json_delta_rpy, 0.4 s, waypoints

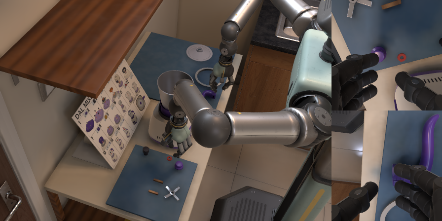R 397 -236 93, 0 -1 -100, 98 20 0, 20, tips 0 -20 145, 23 18 146, 0 18 147, -23 18 146. L 477 215 144, 0 0 -100, 93 -36 0, 21, tips 0 20 144, 23 -19 146, 0 -19 146, -23 -19 146. Base. Camera 289 1053 1291, 18 -65 -74, -95 -32 5

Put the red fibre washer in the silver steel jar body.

{"right": {"position": {"x": 0.0, "y": 0.5, "z": -0.3}, "rotation": {"roll": 0.0, "pitch": 0.1, "yaw": 0.0}, "thumb": {"thumb_x": 0.0, "thumb_y": 0.1, "thumb_z": 0.1}, "index": {"index_x": 0.0, "index_y": -0.6, "index_z": 0.2}, "middle": {"middle_x": 0.0, "middle_y": 0.3, "middle_z": 0.1}, "ring": {"ring_x": 0.0, "ring_y": -0.5, "ring_z": 0.0}}, "left": {"position": {"x": 9.1, "y": -11.1, "z": -10.6}, "rotation": {"roll": 0.2, "pitch": -0.3, "yaw": -34.8}, "grip": 0.14, "thumb": {"thumb_x": 0.0, "thumb_y": -2.8, "thumb_z": -0.5}, "index": {"index_x": 0.0, "index_y": 0.8, "index_z": -0.1}, "middle": {"middle_x": 0.0, "middle_y": 1.1, "middle_z": -0.2}, "ring": {"ring_x": 0.0, "ring_y": 1.5, "ring_z": -0.5}}, "base": {"forward": -0.1, "left": -0.1, "turn_left": 0.0}}
